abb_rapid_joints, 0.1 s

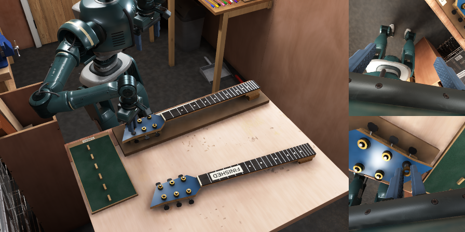R joints 68 69 -59 112 -93 103 -148, 407 -333 1054, 0 1 -100, 16 -99 -1, 15. L joints 117 5 -74 99 -60 102 -79, 284 -52 1245, 0 0 -100, 0 -100 0, 110. Torso joints 460. Base. Camera 1033 -986 2036, -38 58 -72, 83 56 0
T_ROB_R: MoveAbsJ [68.5,68.7,-59.2,112.0,-92.8,102.6,-148.3], vmax, fine, tool0;
T_ROB_R: g_MoveTo 15.0;
T_ROB_L: MoveAbsJ [117.4,5.2,-74.4,99.3,-59.5,101.6,-78.9], vmax, fine, tool0;
T_ROB_L: g_MoveTo 110.0;
Set_torso [459.6];
Set_base [0.0,0.0,0.0];

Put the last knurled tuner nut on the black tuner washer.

T_ROB_R: MoveAbsJ [70.5,69.5,-62.7,112.7,-92.8,100.7,-148.0], vmax, fine, tool0;
T_ROB_R: g_MoveTo 9.6;
T_ROB_L: MoveAbsJ [117.5,5.2,-74.4,99.2,-59.5,101.7,-78.9], vmax, fine, tool0;
Set_base [0.2,0.1,0.0];
